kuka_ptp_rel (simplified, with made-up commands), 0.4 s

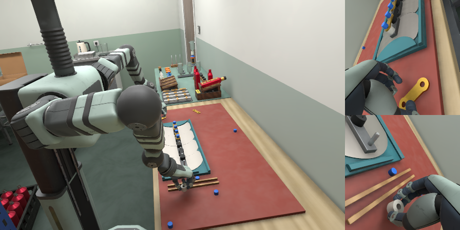R joints 107 17 36 125 23 45 -29, 406 -69 845, -1 0 -100, 91 42 0, 15, tips 12 25 104, 20 53 106, 5 53 105, -8 34 51. L joints 144 73 -55 79 -43 -38 -99, 251 560 830, 0 0 -100, -74 67 0, 22, tips 13 -15 91, 14 -62 91, 5 -37 62, -8 -34 55. Torso joints 770. Base. Camera 466 -693 1434, -10 90 -43, 99 6 -10

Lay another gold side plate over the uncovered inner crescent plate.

R: PTP_REL {A1 3.63, A2 -13.17, A3 12.09, A4 -3.79, A5 17.56, A6 -7.36, A7 20.60}
R: GRIP(0.1)
R: SET_thumb({thumb_x 0.2, thumb_y 2.3, thumb_z -0.7})
R: SET_ring({ring_x 0.0, ring_y -0.1, ring_z -2.5})
L: PTP_REL {A1 0.03, A2 -0.31, A3 -0.21, A4 0.45, A5 -0.11, A6 0.32, A7 -0.04}
L: GRIP(21.4)
L: SET_index({index_x 0.1, index_y -3.8, index_z 1.2})
L: SET_middle({middle_x 0.0, middle_y 0.0, middle_z 1.5})
